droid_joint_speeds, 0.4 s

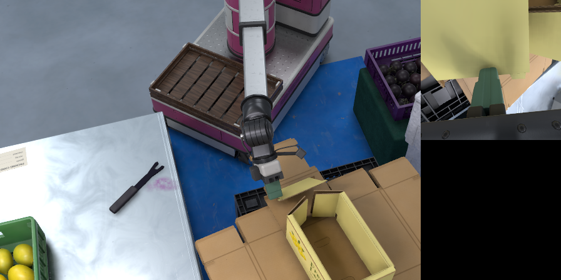R joints -32 95 254 299 15 -57 67, 937 670 107, 40 51 -76, 48 59 65, 0. Camera 1724 1093 1594, -46 -37 -81, -53 84 -8

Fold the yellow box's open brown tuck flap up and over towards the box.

[-0.02, -0.06, 0.017, 0.016, 0.00, 0.05, 0.00, 1.00]
